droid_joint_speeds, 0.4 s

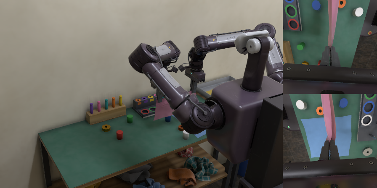R joints 129 19 -121 95 -71 35 70, 499 -86 200, 0 0 -100, 100 3 0, 2. L joints 131 25 -123 99 -71 34 70, 493 125 200, 0 0 -100, -100 -3 0, 2. Torso joints 663. Base. Camera -732 922 1038, 76 -43 -49, -47 -88 4

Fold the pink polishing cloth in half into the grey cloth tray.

[0.07, 0.20, -0.11, 0.02, -0.06, 0.01, -0.24, 0.99, -0.08, -0.27, 0.12, -0.22, -0.03, 0.07, 0.10, 0.99, 0.000, 0.000, 0.000, 0.000]
